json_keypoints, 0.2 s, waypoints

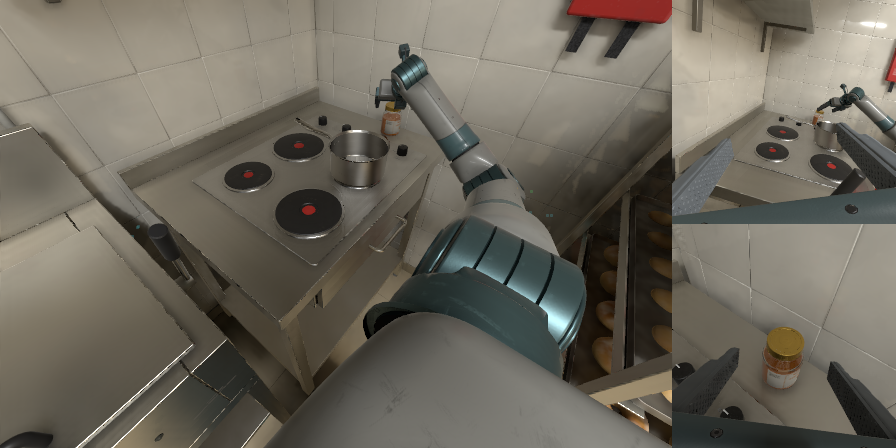R 508 -897 128, 43 -69 -59, -85 -52 0, 110. L 643 46 285, 18 -98 -7, -93 -20 32, 128. Camera 104 -64 492, 43 -54 -73, -78 -62 0
{"right": {"points": [457.3, -813.9, 198.6, 563.8, -862.7, 128.5, 453.0, -930.7, 128.1]}, "left": {"points": [620.6, 163.3, 293.6, 573.9, 31.2, 308.7, 711.1, 60.2, 261.3]}}

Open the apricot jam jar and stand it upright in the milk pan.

{"right": {"points": [461.5, -820.3, 186.9, 564.5, -871.1, 116.8, 460.6, -935.0, 116.5]}, "left": {"points": [620.6, 163.3, 293.5, 573.9, 31.1, 308.7, 711.1, 60.1, 261.3]}}
